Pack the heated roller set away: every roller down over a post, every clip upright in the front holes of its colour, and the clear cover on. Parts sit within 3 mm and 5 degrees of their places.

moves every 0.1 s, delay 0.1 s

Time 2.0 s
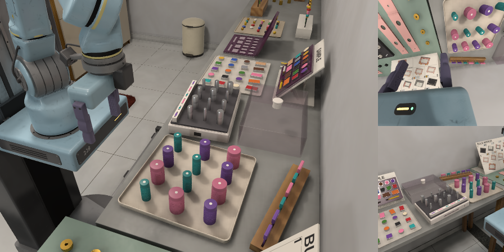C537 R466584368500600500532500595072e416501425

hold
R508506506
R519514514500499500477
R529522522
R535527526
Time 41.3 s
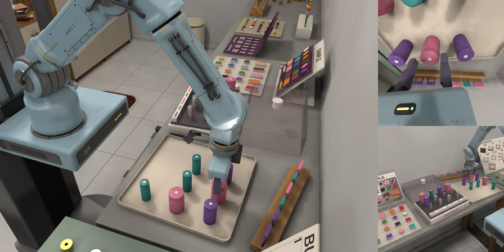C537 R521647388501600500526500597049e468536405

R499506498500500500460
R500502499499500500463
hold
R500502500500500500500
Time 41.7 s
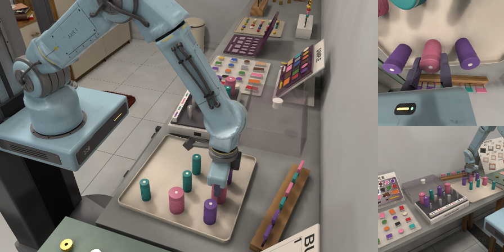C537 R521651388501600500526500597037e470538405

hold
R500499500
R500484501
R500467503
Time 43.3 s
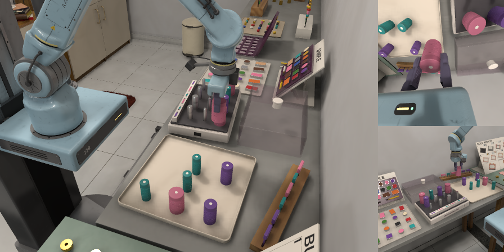C537 R522617434501600500526500597036e456517434

R501500554
R501501554
R501501554
R501500554
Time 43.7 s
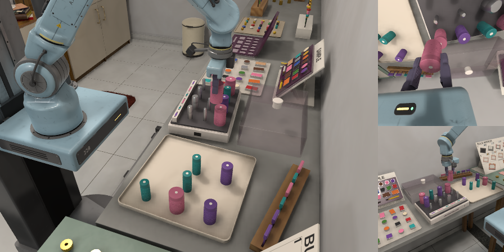C537 R522617458500600500526500597036e458517445

R501500554
R501501552
R501506546
R501510536501500500500
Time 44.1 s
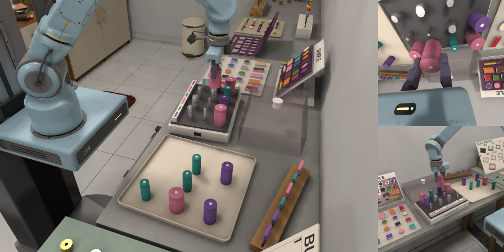C537 R522618481500600500526500597036e460520456

R500508520
R500503507
hold
hold
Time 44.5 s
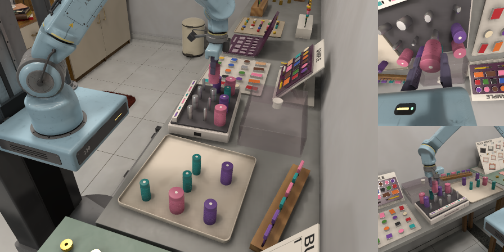C537 R522621491500600501526499597036e462523461

R500509500
R500519501500500499500
R500522501e509509501
R499521500e509509501
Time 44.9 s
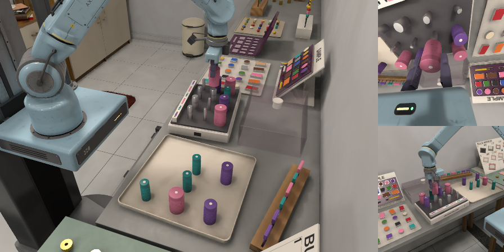C537 R523625492501600501526499597036e464524462

R500525499e511511503
R500528501e513513505
R500524500e511512504
R500516500e507508503
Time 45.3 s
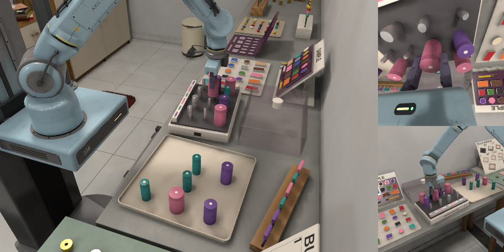C537 R522636492501600501526499597036e469529463

R500508500e503504502
Re501502501
hold
hold
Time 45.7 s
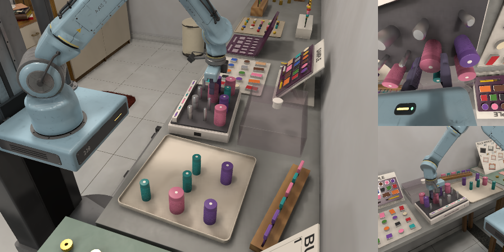C537 R522640492501600501526499597036e471531464

R500501500500500500510
hold
hold
hold
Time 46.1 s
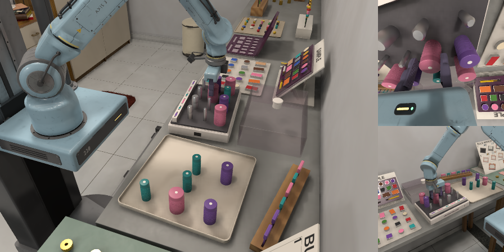C537 R522640492501600501526499597047e471532464

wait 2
R500481501
R500464500
R497457489
R495462476500500500488
